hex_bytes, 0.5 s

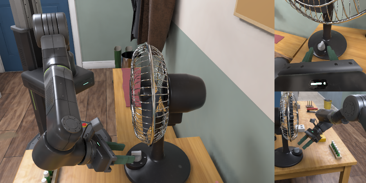R -34 513 521, 74 50 46, 53 0 -85, 48. Camera 585, 0 50 87, 100 0 0

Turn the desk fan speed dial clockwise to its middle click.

80180A9ED8008008008FF
